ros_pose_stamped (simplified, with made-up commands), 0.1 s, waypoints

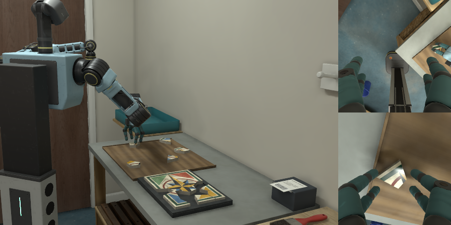R 478 -220 50, 0 0 -100, -43 -91 0, 57, tips 19 -37 131, 19 36 131, -19 37 131, -19 -38 131. L 511 55 326, 0 0 -100, 0 -100 0, 112, tips 19 66 131, 19 -66 131, -19 -66 131, -19 66 131. Base. Camera -1296 -1050 636, 92 32 -22, 34 -94 2
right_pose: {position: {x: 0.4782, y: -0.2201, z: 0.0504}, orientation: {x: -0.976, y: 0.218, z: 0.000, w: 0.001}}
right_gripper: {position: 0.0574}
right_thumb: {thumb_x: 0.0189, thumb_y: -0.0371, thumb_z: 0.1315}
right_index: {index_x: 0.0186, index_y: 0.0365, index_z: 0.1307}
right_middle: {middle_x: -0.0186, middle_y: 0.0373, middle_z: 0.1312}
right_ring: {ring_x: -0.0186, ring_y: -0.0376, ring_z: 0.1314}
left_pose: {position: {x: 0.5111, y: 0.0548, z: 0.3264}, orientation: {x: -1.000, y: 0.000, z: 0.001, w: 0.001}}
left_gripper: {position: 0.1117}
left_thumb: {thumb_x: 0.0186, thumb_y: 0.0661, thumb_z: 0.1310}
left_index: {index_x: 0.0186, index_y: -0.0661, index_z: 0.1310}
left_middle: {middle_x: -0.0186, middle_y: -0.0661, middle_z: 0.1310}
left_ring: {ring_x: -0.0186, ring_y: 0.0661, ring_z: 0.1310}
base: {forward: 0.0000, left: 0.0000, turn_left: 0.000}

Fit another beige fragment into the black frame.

right_pose: {position: {x: 0.4775, y: -0.2219, z: 0.0327}, orientation: {x: -0.975, y: 0.222, z: -0.002, w: 0.002}}
right_gripper: {position: 0.0483}
right_thumb: {thumb_x: 0.0189, thumb_y: -0.0329, thumb_z: 0.1314}
right_index: {index_x: 0.0186, index_y: 0.0320, index_z: 0.1315}
right_middle: {middle_x: -0.0186, middle_y: 0.0329, middle_z: 0.1312}
right_ring: {ring_x: -0.0186, ring_y: -0.0333, ring_z: 0.1314}
left_pose: {position: {x: 0.5108, y: 0.0544, z: 0.3267}, orientation: {x: -1.000, y: 0.000, z: 0.000, w: 0.001}}
base: {forward: 0.0002, left: -0.0002, turn_left: 0.000}
